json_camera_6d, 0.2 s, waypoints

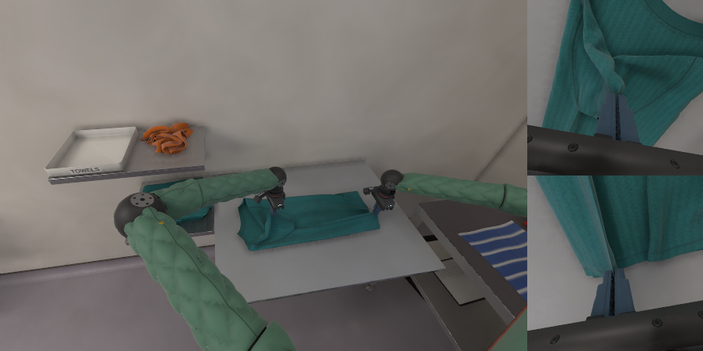R 537 173 1161, -2 74 67, -14 -66 73, 3. L 43 162 1088, -1 74 67, -35 -64 69, 2. Base. Camera 966, 2 -74 -67
{"right": {"position": [0.537, 0.173, 1.161], "rotation": [-0.989, 0.085, -0.118, -0.145, -0.664, 0.734], "gripper": 0.003}, "left": {"position": [0.043, 0.162, 1.088], "rotation": [-0.938, 0.223, -0.265, -0.346, -0.635, 0.691], "gripper": 0.002}, "base": [0.000, 0.000, 0.000]}

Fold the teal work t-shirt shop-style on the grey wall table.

{"right": {"position": [0.535, 0.174, 1.175], "rotation": [-0.989, 0.086, -0.118, -0.145, -0.666, 0.732], "gripper": 0.002}, "left": {"position": [0.040, 0.164, 1.117], "rotation": [-0.925, 0.245, -0.290, -0.379, -0.625, 0.683], "gripper": 0.000}, "base": [0.000, 0.000, 0.000]}
